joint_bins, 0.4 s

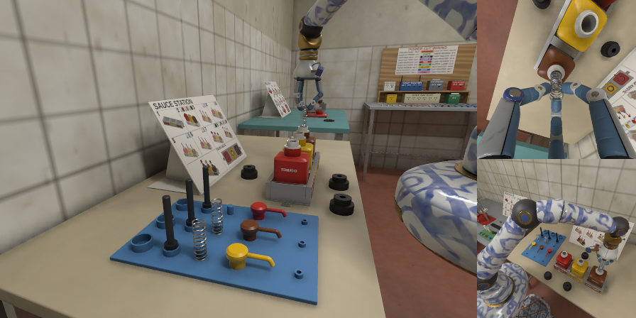R joints 31 42 -27 72 20 69 -59, 449 -410 231, 3 -2 -100, 100 1 3, 19, tips 0 -18 146, 15 9 146, -16 9 146. Torso joints 568. Base. Camera 346 524 314, 34 -90 -29, -94 -35 -2

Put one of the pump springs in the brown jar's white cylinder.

129 135 132 138 131 112 125 8 128 128 129 128 127 128 129 129 128 128 128 128 128
